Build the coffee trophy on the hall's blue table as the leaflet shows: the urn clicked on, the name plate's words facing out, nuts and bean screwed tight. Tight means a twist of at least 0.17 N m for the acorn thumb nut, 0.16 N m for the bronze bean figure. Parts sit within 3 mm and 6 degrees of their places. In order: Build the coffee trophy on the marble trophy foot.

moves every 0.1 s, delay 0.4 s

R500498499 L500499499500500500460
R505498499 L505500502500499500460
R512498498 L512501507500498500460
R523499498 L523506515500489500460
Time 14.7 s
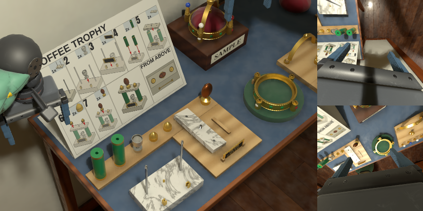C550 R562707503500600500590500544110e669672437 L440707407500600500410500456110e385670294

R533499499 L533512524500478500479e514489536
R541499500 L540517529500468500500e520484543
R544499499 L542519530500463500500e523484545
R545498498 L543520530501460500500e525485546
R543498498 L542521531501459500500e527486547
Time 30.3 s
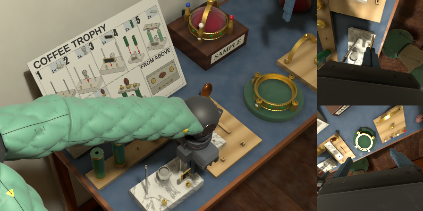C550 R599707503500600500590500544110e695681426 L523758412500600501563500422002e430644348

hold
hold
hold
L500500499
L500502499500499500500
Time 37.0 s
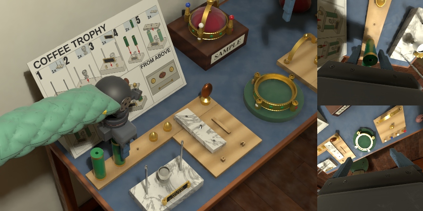C550 R599707503500600500590500544110e695682426 L477764434500600500565500424050e408660338

L499499499500500500490
L499499498500500500490
L499499499500500500490
L500499499
hold
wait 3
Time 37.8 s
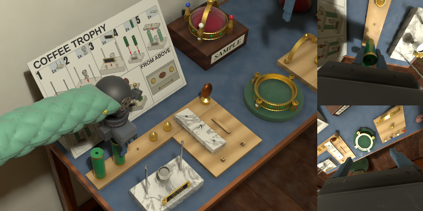C550 R599707503500600500590500544110e695682426 L477764434500600500565500424030e408660338

L500491498
L500482498e504495500
L504468498
L509459497
L519455494
L527457492e515482502
L533461491500501500500e519481506
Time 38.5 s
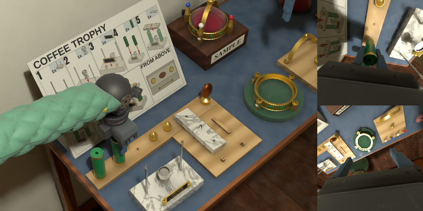C550 R599707503500600500590500544110e695682426 L477761434500600500565500424030e409659337

L537462491e520482508
L538466490500501500500e519484508
L539467489e521484509
L540469489500501500500e521485510
L540471489e522486511
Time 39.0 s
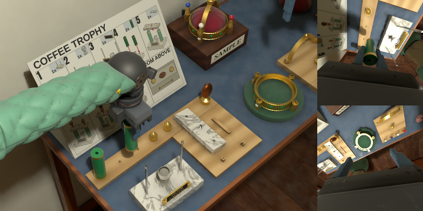C550 R599707503500600500590500544110e695682426 L490738431500600500564500423030e416646334

L536478490e520489511
L529487491500501499500e517493512
L519496494
L510503496
L503504498
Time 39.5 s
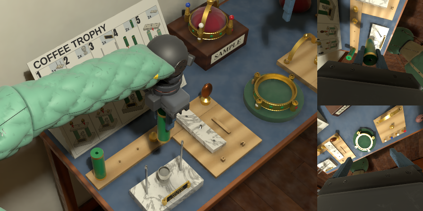C550 R599707503500600500590500544110e695682426 L511723426499600500563500423030e427637336

hold
hold
L500499498
hold
hold
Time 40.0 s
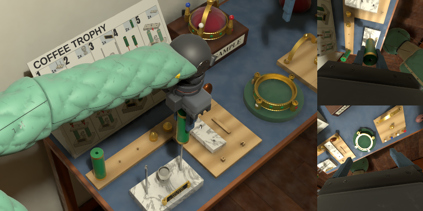C550 R599707503500600500590500544110e695682426 L518723424500600500563500422030e430636338

hold
L499500499
L499503499
L500505498
L500505498
L499504499
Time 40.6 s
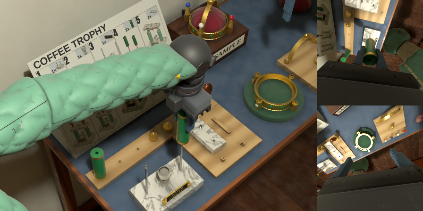C550 R599707503500600500590500544110e695682426 L518723424500600500563500422030e430636338

L499504499
L500505498
L500504498
hold
hold
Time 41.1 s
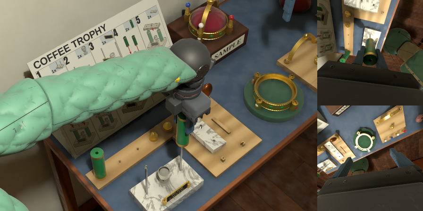C550 R599707503500600500590500544110e695682426 L518726424500600500563500422030e430637339

hold
L499507499
L499517499
L500531499e503512517
L500539499
L500545498
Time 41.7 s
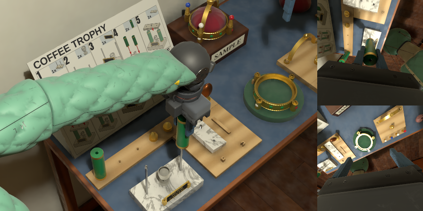C550 R599707503500600500590500544110e695682426 L518728424500600500563500422030e429637340

L500543498
L499536498e504516520
L499528498
L500517499
L500510498
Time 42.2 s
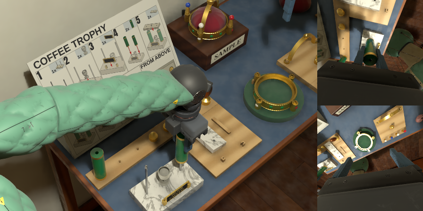C550 R599707503500600500590500544110e695682426 L518747424500600500563500422030e429643346

L500504499
hold
hold
L500499499501499500520
hold
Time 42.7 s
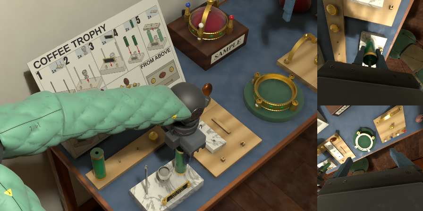C550 R599707503500600500590500544110e695682426 L518758424500600500563500422030e430647351

hold
hold
hold
hold
hold
hold
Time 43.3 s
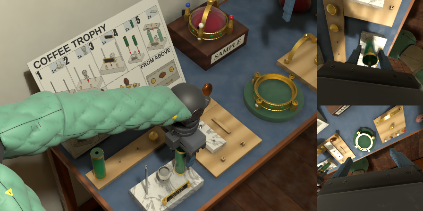C550 R599707503500600500590500544110e695682426 L518759424500600500563500423050e430647351

L499489499
L499479499
L500470499
L498468498e500493493
L490473498e496495491
L478481498e488502489
L462490498e478509484
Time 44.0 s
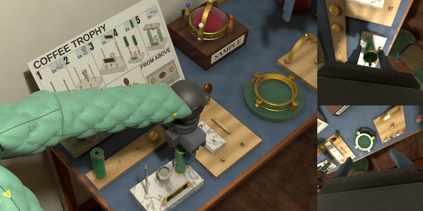C550 R599707503500600500590500544110e695682426 L518755424500600500563500423050e430646350

L448493498e471512478
L442496497500499500500e469514477
L441498497e470515477
L442500498e473517478
L442502498500499501500e474518478
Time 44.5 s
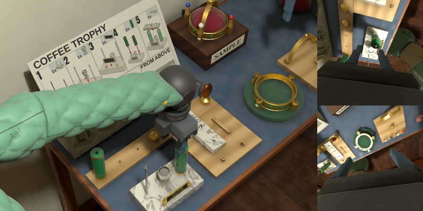C550 R599707503500600500590500544110e695682426 L507744424500600500563500423050e421644338

L448504498e478517482
L453506498e482515487
L467507498
L481506498500499500500
L492504499
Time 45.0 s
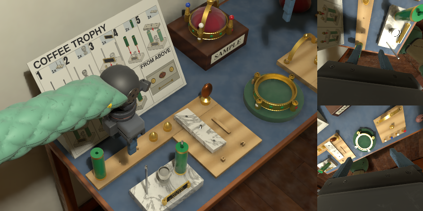C550 R599707503500600500590500544110e695682426 L477744423500600500565500424050e406651323

L498501499
hold
hold
hold
L500507499
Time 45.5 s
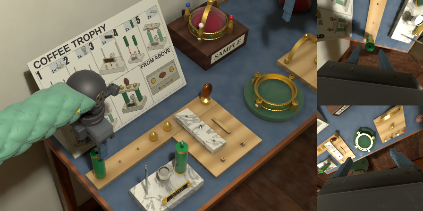C550 R599707503500600500590500544110e695682426 L465747423500600500565500424050e401655319

L500515499
L500521499
L500522499e501510514
L500523499e501510515
L500522498
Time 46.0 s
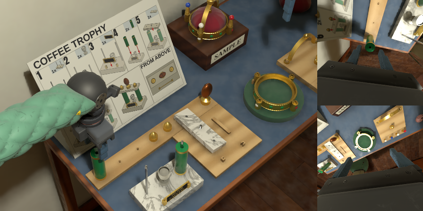C550 R599707503500600500590500544110e695682426 L465751423500600500565500424050e401656320

L500517498e497515512
L499511498e496517510
L499505499e497513508
Le499508507
hold
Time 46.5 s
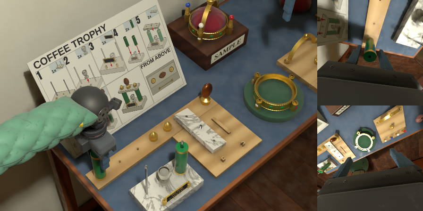C550 R599707503500600500590500544110e695682426 L465762423500600500565500424050e400660324

L500498498500500500460
L500499499500500500460
L499499499500500500460
L499499499500500500470
hold
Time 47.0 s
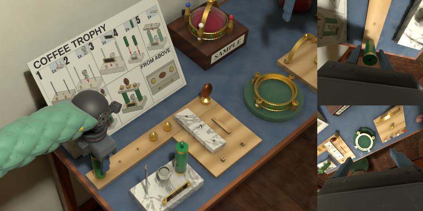C550 R599707503500600500590500544110e695682426 L465764423500600500565500424049e399663324

hold
L500490499
L501479498
L505464496
L511454492500501500500e507483494
L519450488e511479495
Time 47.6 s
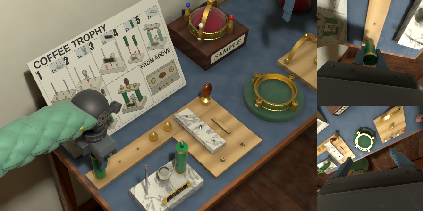C550 R599707503500600500590500544110e695682426 L465764423500600500565500424030e399663324

L527452485500501500500e512479496
L532456482500501500500e513480498
L534459481e514480500
L537461479500501500500e515480501
L537463479e516481501
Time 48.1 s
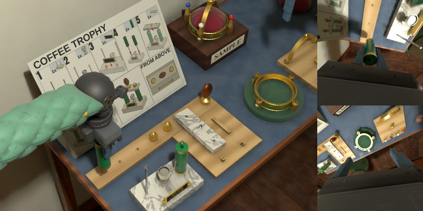C550 R599707502500600500590500544110e695682426 L471744420500600500565500424030e401655319

L534471480500501499500e514484503
L528480483499501499500e512489506
L518493489
L509503493
L503505497
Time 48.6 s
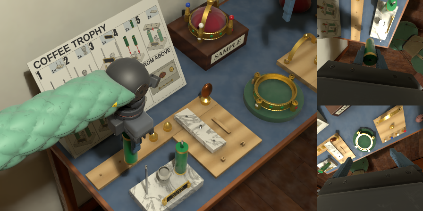C550 R599707503500600500590500544110e695682426 L491723409500600501563501422030e410642315

hold
L500499498
hold
hold
hold
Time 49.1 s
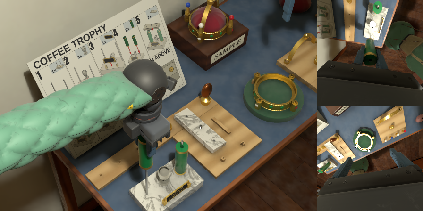C550 R599707503500600500590500544110e695682426 L496723407500600500563500422030e411640316

hold
L499501499
L500502499501500500500
L500503499
L500503499
L500504498
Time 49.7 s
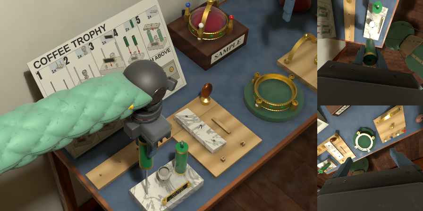C550 R599707503500600500590500544110e695682426 L496723406500600500563500422030e411640316

L500504498
L499504498
L499503499
L500503499
L500503499
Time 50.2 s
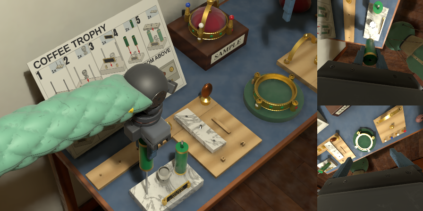C550 R599707503500600500590500544110e695682426 L497726406500600500563500422030e411641317

hold
hold
hold
L500506498
L500516498e501505511
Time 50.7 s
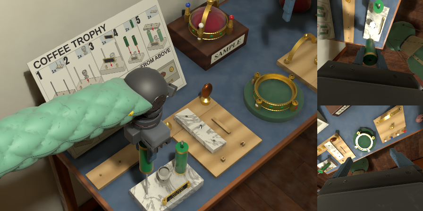C550 R599707503500600500590500544110e695682426 L497728407500600500563500422030e411642318

L499530499e501509517
L499540499e500514521
L499546499e498518523
L500544499e499518523
L500538498e500517522
L500528498
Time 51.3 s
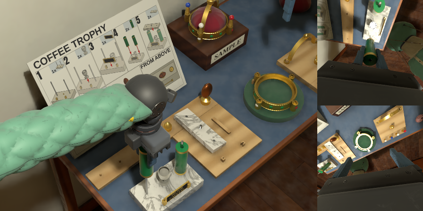C550 R599707503500600500590500544110e695682426 L496737407500600500563500422030e411644322

L500518498
L500509499
L500503499
hold
hold
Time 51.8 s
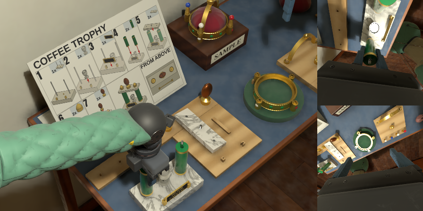C550 R599707503500600500590500544110e695682426 L496757406500600500563500422030e410651329

L500500498500500500520
hold
hold
hold
hold
L499498499
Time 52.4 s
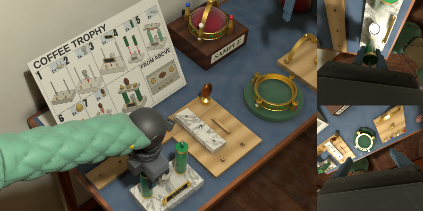C550 R599707503500600500590500544110e695682426 L496758407500600500563500422030e410651330

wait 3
L500490499
L500480499
L500470499e503491493
L501466500500501500524
L506466507500503501500
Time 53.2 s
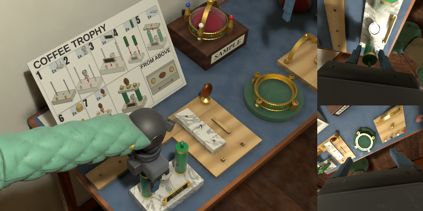C550 R599707503500600500590500544110e695682426 L497758406500600500563500422050e410651329

L512473516499507501500
L520479529498517501500
L527484538497526502500e526506547
L531488543497531503500e532509554
L532489544496533502500e534513554
